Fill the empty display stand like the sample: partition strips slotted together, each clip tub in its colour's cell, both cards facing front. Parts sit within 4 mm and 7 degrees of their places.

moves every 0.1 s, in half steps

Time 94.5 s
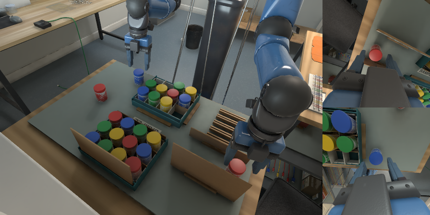C547 R475613411497600491404500529063e507571487 L551613302497600492404500529062e581560382

R498536499
R500542500
R500536500500500500478
R500520500
hold
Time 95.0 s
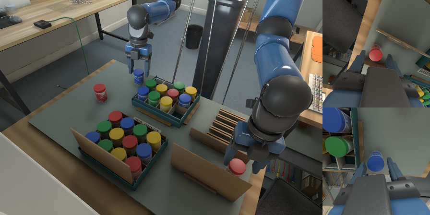C547 R475622410497600492404500529063e508571488 L551613302497600492404500529062e580560382

hold
hold
hold
R503494500
R511466496500496500496
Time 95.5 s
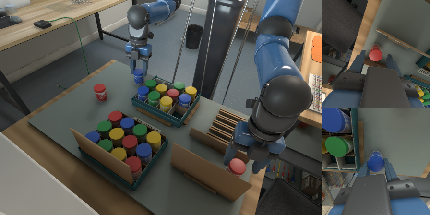C547 R475622410497600492404500529044e508571488 L551613302497600492404500529062e580560382

R525434487500488500500
R552414471500474500500
R579414458500460500500
R600442450501450498500
R607474445501446498500
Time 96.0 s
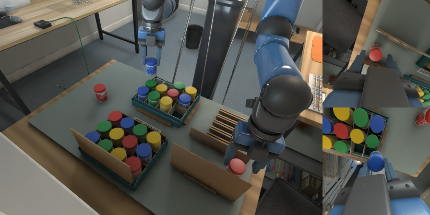C547 R492603402499600491400499501044e505572481 L551613302497600492404500529062e580560382

R588502455501456498500
R560518471500470497500
R530516487
R508504497498496499500
hold
